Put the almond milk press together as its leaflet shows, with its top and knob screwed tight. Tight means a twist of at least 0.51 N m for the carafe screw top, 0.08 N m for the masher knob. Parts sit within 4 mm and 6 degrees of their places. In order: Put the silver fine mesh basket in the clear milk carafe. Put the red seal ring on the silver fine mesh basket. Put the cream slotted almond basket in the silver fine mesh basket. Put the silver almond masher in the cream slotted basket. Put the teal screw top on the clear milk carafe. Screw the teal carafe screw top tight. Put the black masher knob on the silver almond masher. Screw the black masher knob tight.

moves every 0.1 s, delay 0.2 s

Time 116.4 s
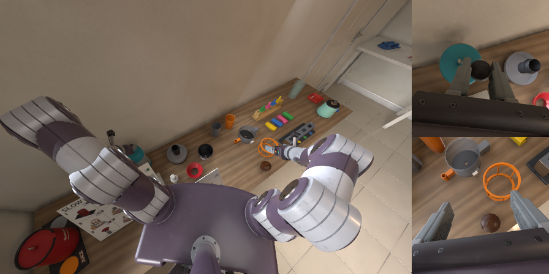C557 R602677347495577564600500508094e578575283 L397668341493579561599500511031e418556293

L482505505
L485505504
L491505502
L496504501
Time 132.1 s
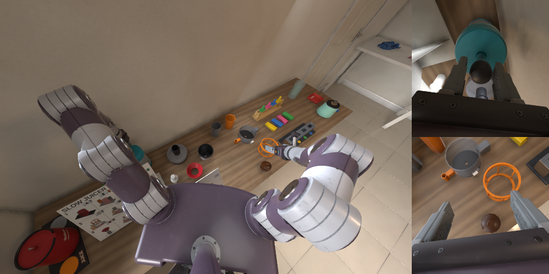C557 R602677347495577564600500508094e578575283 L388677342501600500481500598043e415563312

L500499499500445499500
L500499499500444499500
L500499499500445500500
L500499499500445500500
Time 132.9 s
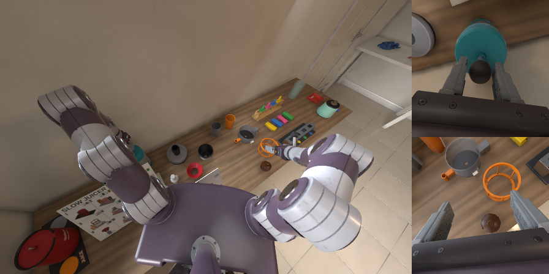C557 R602677347495577564600500508094e578575283 L388677342500600501402500479043e415563312

L500499499500444500500
L500499499499444500500
L500499499500445499500
L500499499500445500500
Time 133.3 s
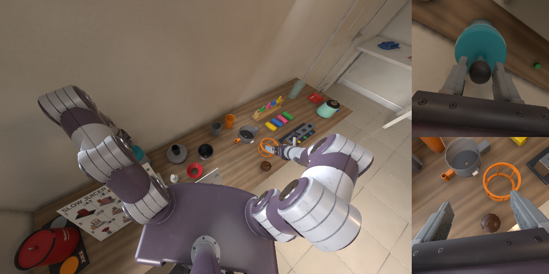C557 R602677347495577564600500508094e578575283 L388677342500600500448500415043e415563312

L501499498500445500500
L501499499500445500500
L500499499500446500500
L500499499500452500500
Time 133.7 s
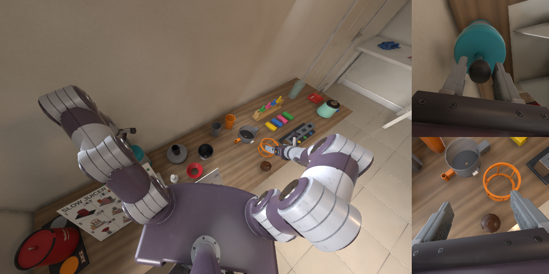C557 R602677347495577564600500508094e578575283 L388677342500600500525500403043e415563312

L501499498500460500460
L501499499500476500460
L500499499500491500466
hold
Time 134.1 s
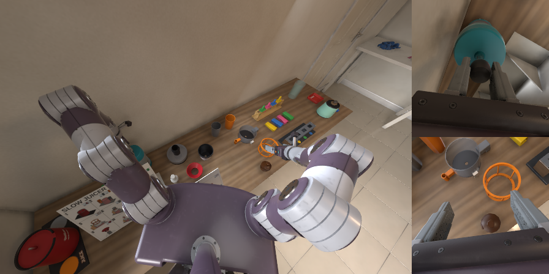C557 R602677347495577564600500508094e578575283 L388677342500600500578500438032e415563311

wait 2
L501501499
L501503499501503500500
L501503499501516500500
L501503499500531500500
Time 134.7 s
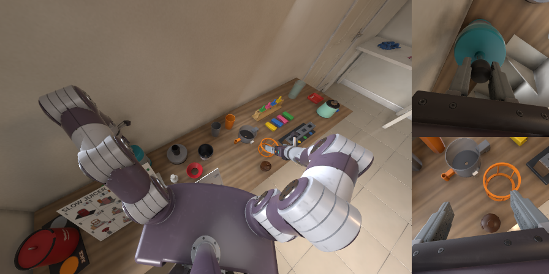C557 R602677347495577564600500508094e578575283 L388677342500600500580500440031e415563312

L501503499500544500500
L501503499500552500500
L501503498501555500500
L501503498501556500500
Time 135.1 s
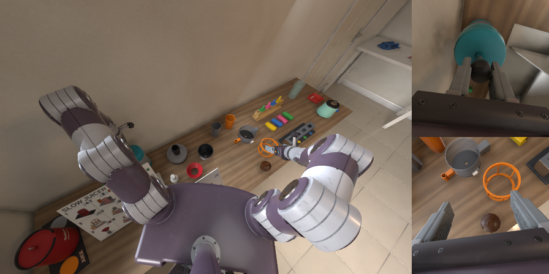C557 R602677347495577564600500508094e578575283 L388677343500600500551500414031e415563312

L501503499501556500500
L501503499500556500500
L501503499501556500500
L501503499501556500500
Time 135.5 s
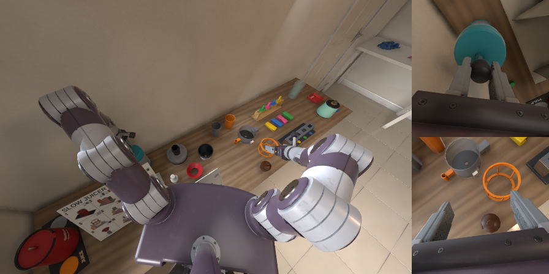C557 R602677347495577564600500508094e578575283 L388677342500600500474500403031e415563312

L501503498501556500500
L501503498501556500500
L501503498500556499500
L501503498500556499500
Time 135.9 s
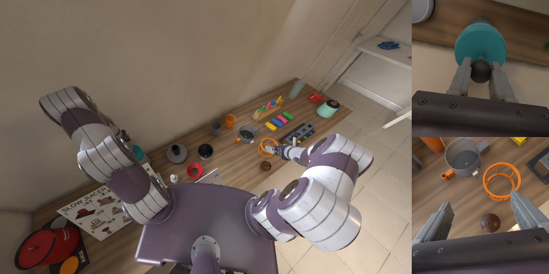C557 R602677347495577564600500508094e578575283 L388677343500600500412500452031e415563312

L501503498500556500500
L501503498500556500500
L501503498500556500500
L501503498500556500500
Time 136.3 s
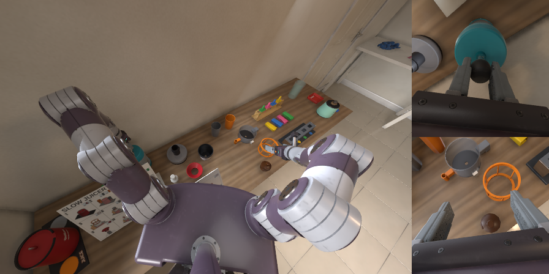C557 R602677347495577564600500508094e578575283 L388677343500600501404500530031e415563311

L500503498500556500500
L500503498500555500500
L500503498500549500500
L500503498500541500500
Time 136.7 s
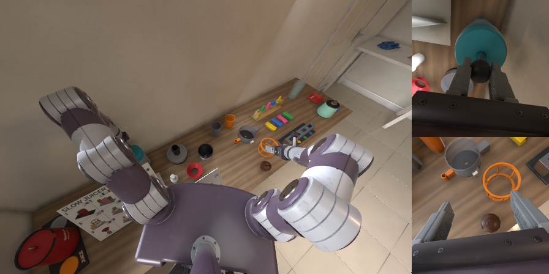C557 R602677347495577564600500508094e578575283 L388677343500600500455500589031e415564311

L500503498500525500500
hold
hold
hold
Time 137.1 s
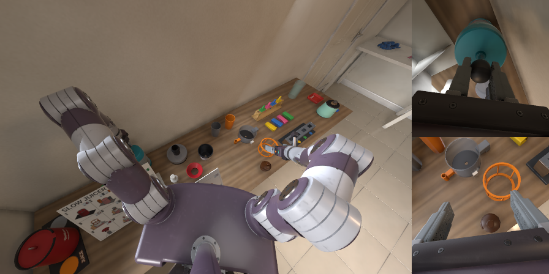C557 R602677347495577564600500508094e577575283 L388677342501600500510500599031e415564311

L500502499500501500515
L500502499500498500511
L500501499500485500500
L500499499500469500500
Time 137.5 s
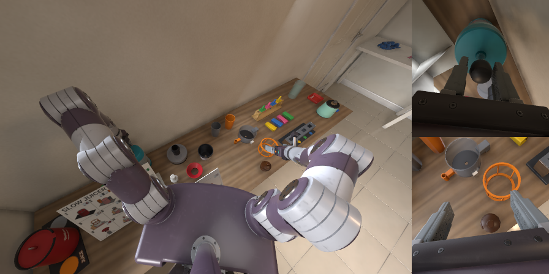C557 R602677347495577564600500508094e578575283 L388678342501600500512500599045e415564311

L501498498500456500500
L501499498500448500500
L500499499500445500500
L500499499499445500500
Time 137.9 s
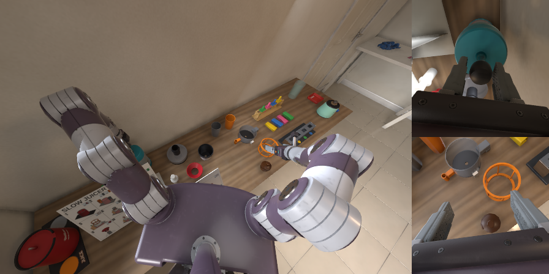C557 R602677347495577564600500508094e578575283 L388678342501600500464500593042e415564311

L500499499499445499500
L500499499500445499500
L500499499500445500500
L501499499500445500500
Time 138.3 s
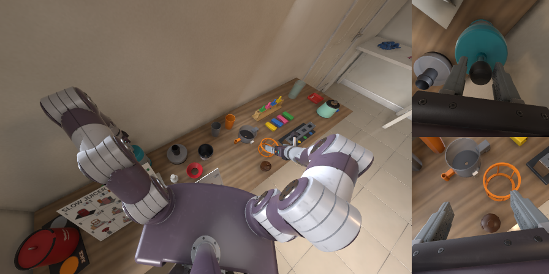C557 R602677347495577564600500508094e578575283 L388678342501600500408501538042e415564311

L501499499500445500500
L500499499500445500500
L500499499500445500500
L500499499500444500500
